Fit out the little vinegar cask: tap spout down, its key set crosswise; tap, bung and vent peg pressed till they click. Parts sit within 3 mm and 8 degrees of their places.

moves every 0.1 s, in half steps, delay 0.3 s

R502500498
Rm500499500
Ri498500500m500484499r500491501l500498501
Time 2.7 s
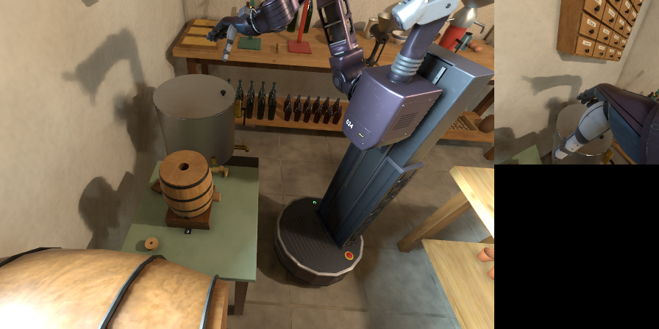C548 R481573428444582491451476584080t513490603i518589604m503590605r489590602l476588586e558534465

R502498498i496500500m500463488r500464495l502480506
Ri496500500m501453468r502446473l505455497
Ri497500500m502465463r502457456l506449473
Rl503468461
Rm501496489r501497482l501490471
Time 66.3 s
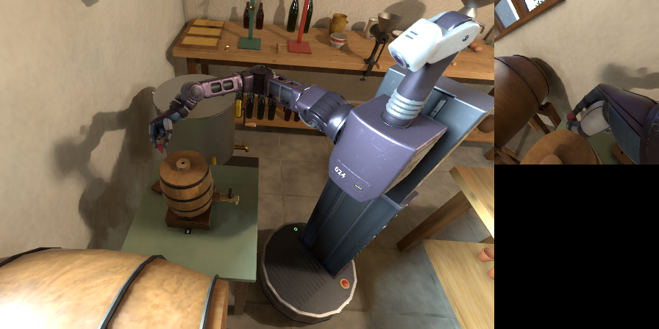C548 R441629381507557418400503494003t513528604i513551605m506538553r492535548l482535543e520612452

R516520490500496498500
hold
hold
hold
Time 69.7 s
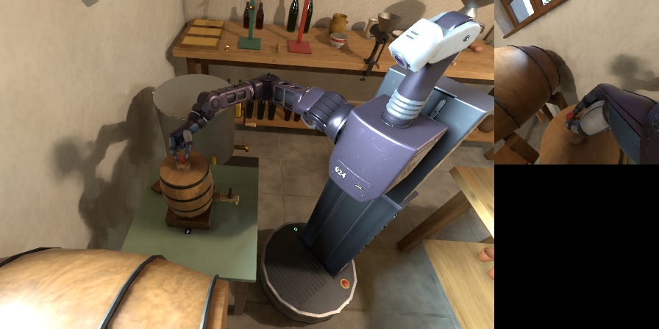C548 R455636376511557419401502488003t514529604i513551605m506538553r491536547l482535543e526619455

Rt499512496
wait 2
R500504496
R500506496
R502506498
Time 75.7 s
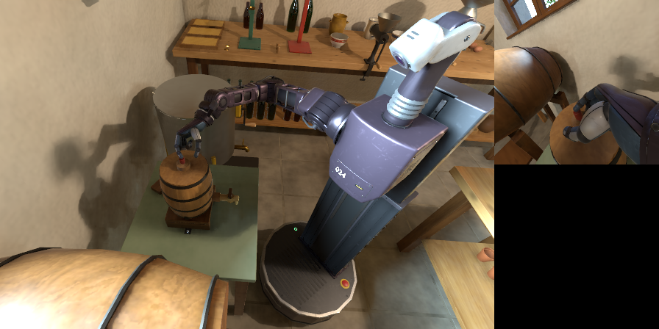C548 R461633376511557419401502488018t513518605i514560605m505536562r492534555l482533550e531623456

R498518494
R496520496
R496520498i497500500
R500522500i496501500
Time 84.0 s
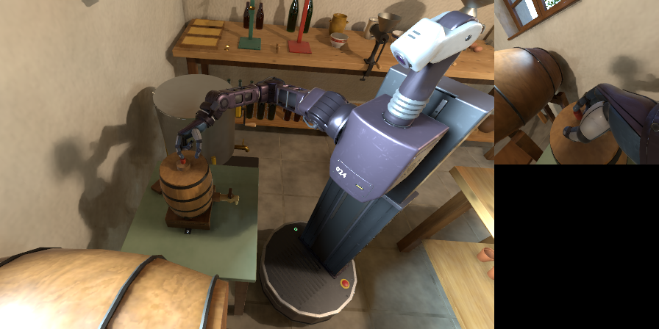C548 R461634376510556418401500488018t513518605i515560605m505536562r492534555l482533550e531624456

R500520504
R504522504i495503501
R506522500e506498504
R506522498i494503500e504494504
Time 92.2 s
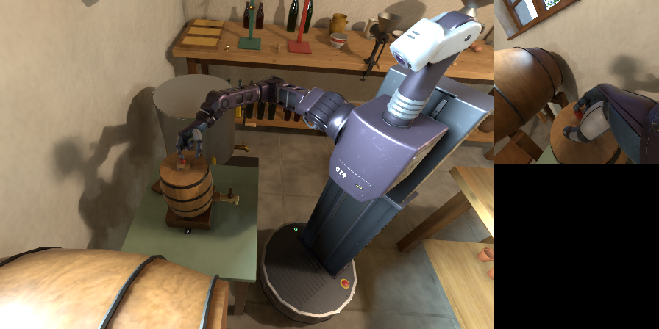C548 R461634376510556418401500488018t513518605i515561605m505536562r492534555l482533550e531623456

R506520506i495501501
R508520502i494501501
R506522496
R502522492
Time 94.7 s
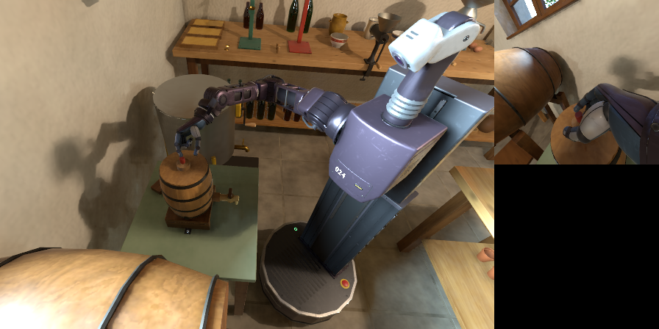C548 R461632376511557419401502488018t513518605i513561606m505536562r492534555l482533550e530622456

R502508498
R502508498
R502508498
R504512498
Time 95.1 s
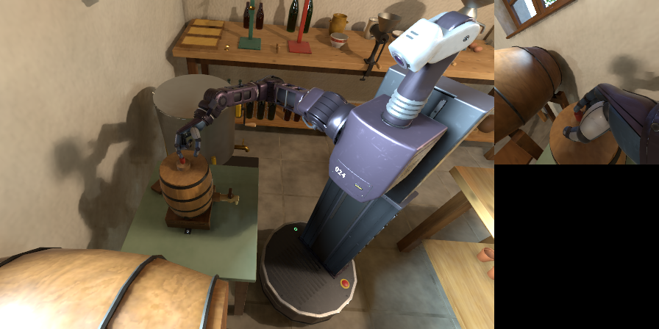C548 R460633376511557419401502488018t513518605i513561606m505536562r492534555l482533550e530622456

R504514498
hold
hold
hold
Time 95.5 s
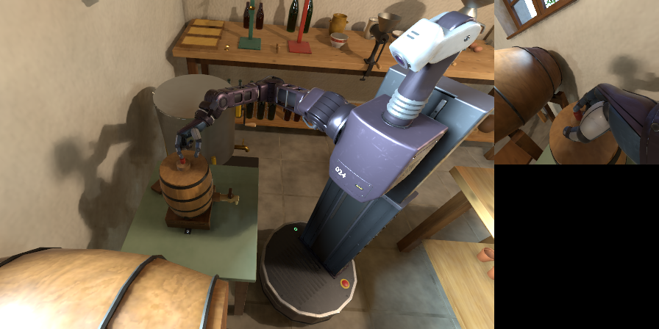C548 R461634376511557418401501488018t513518605i514560606m505536562r492534555l482533550e531623456

hold
R498512496i497500500
hold
R498514496
R498514498i496501499
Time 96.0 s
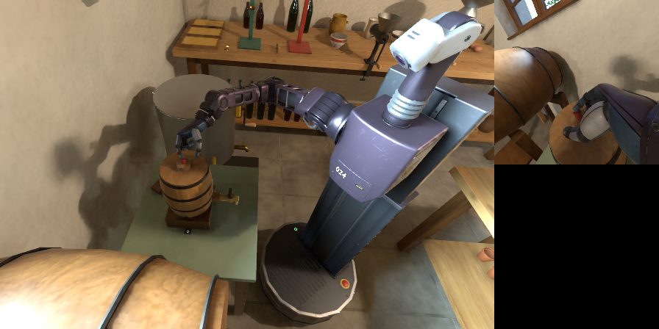C548 R461634376510557418401501488018t513518605i515560606m505536562r492534555l482533550e531623456

hold
hold
R500514498i495502500
hold
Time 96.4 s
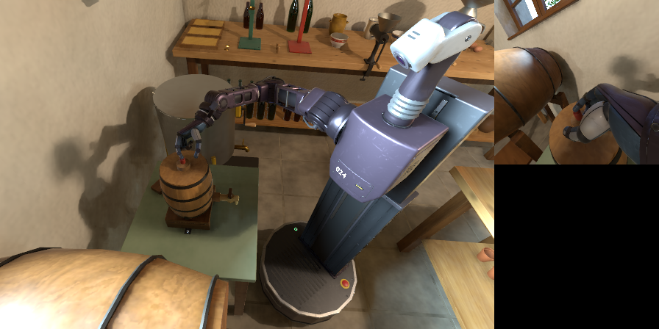C548 R461634376510557418401501488017t513518605i514559605m505536562r492534555l482533550e531623456

hold
R498516500i495503501
hold
hold
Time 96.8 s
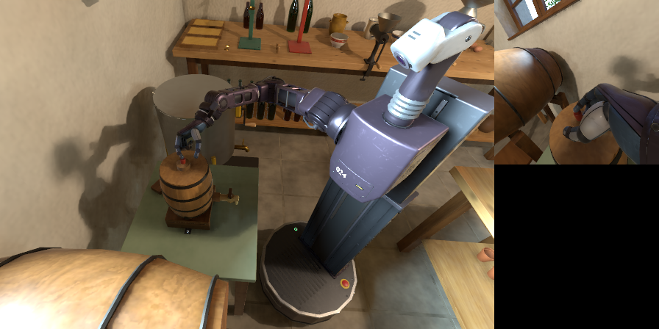C548 R461634376510557418401500488017t513518605i513559604m505536562r492534555l482533550e531623456

R496512498
Ri496504500
hold
R498512498
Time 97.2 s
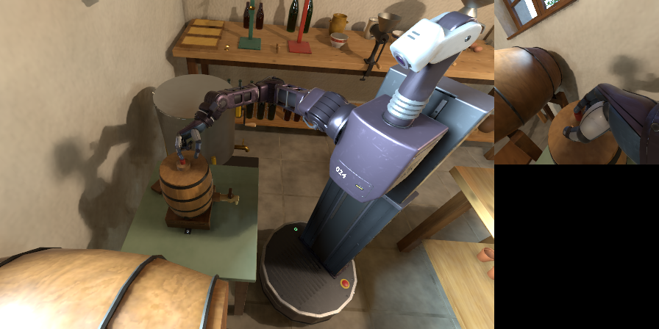C548 R460635376511557418401501488017t513518605i512559605m505536562r492534555l482533550e531623456

Ri496505500
Ri496506500
hold
Ri497507501
hold
Ri497508501
hold
R500514496
R500516496i496509500
R500518496
R500520496i496509500
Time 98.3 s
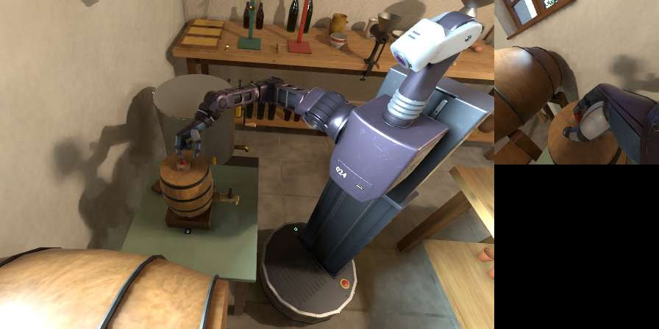C548 R460635376511557418401501488017t513518605i513559605m505536562r492534555l482533550e530623456

hold
hold
hold
R498508496
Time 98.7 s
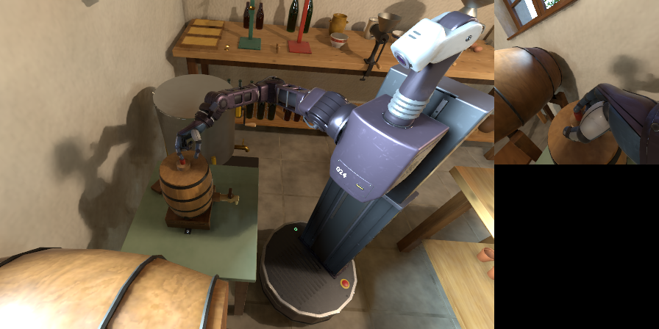C548 R460635376510556418401500488018t513518605i513560605m505536562r492534555l482533550e531623456

R500496498i495509501
R500486498
R500480498
R502482496i499500500
Ri501493499
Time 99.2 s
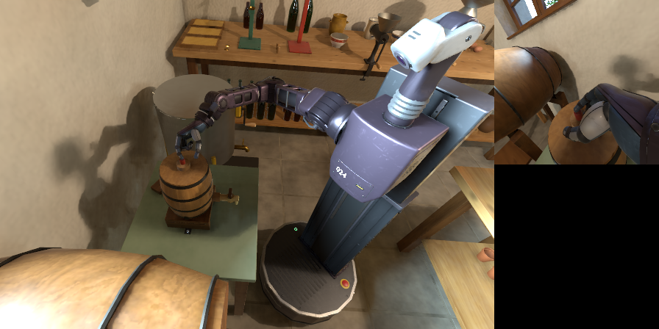C548 R460634376511557419401501488020t513518605i511564606m505536562r492534555l482533550e531623456

Ri502492499
hold
hold
R500478500
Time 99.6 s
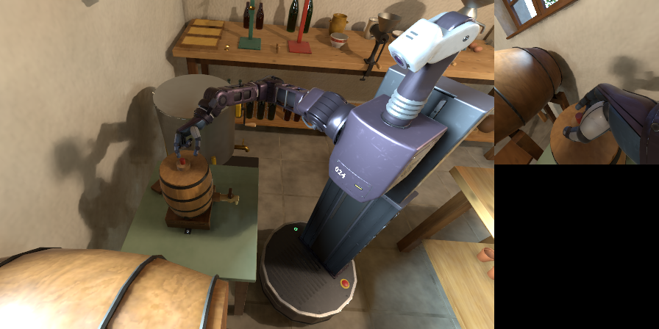C548 R461632376511557419401502488021t513518605i511567606m505536562r492534555l482533550e530622456

R500456502t500494500i500506500
R500444508t500482500i500518500e494484502
R498444520t500473499i500526499
R494450548i500520498
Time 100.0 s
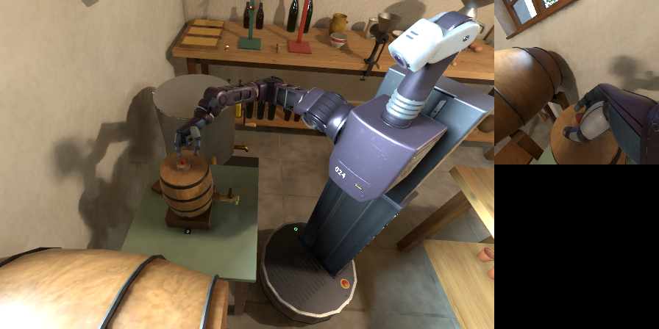C548 R460629376511557419401502488019t513518605i513562605m505536562r492534555l482533550e529621456

R490454574
R489456592t500496499
R489456592
R489460582
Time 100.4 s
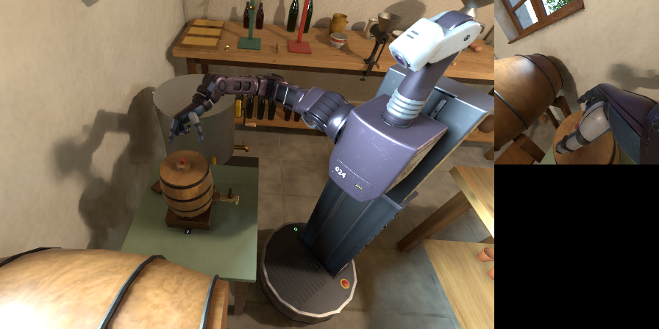C548 R460620381511557419401502488056t512493604i512587605m505536562r492534555l482533550e529620456

R492468566
R494482538
R498492514
hold
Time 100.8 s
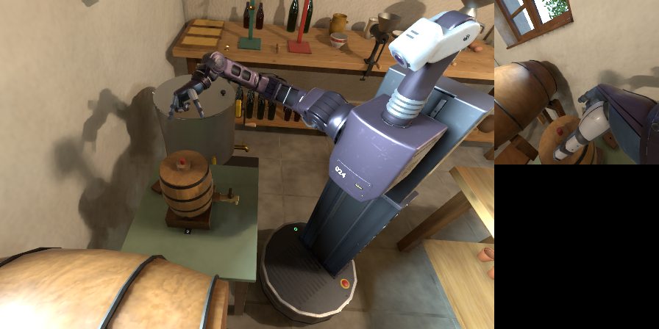C548 R457611400511557419401502488059t512489603i513587605m505536562r492534555l482533550e530621456

hold
hold
hold
hold
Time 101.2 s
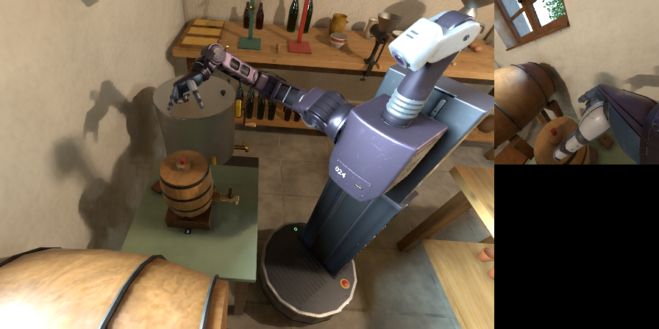C548 R457609404511557419401502488059t512489603i513587605m505536562r492534555l482533550e530621456

hold
hold
hold
hold
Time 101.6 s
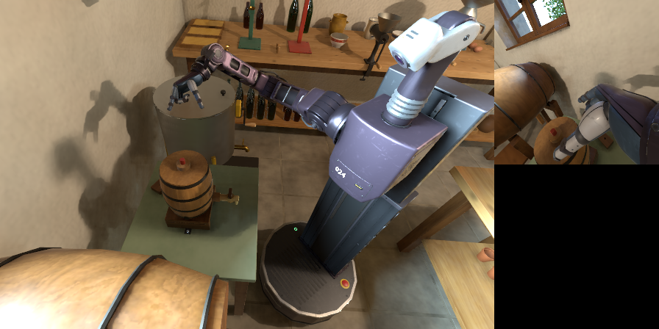C548 R457609404511557419401502488059t512489603i513587605m505536562r492534555l482533550e530621456

hold
hold
hold
hold
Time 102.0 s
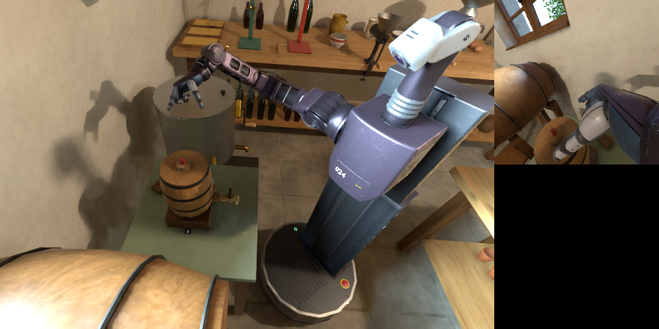C548 R457609404511557419401502488059t512489603i513587605m505536562r492534555l482533550e530621456

done
